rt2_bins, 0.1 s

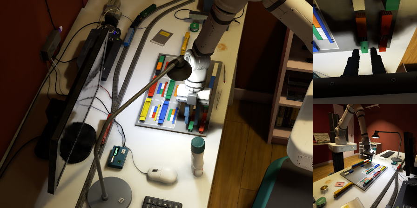R 502 148 47, -9 40 -91, -98 -21 0, 21. Base. Camera 68 1209 1421, 31 -59 -75, -90 -43 -4

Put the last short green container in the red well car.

0 128 128 125 128 128 128 207 128 128 128
